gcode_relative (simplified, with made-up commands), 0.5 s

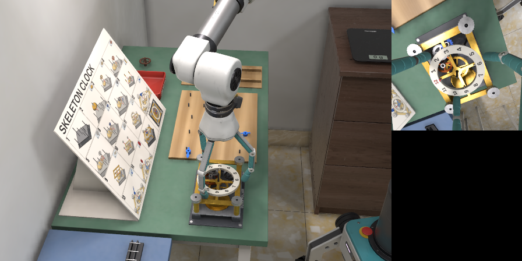R 603 80 69, 0 -1 -100, -34 94 -1, 105, tips 0 -58 199, 50 30 200, -52 30 200. Base. Camera 770 931 946, -10 -76 -65, -99 15 -2

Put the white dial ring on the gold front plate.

G91 G1 X0.4 Y0.5 Z24.1 A0.0 B0.0 C0.0 S108.6
M100 (thumb) 0.0 -0.9 0.0
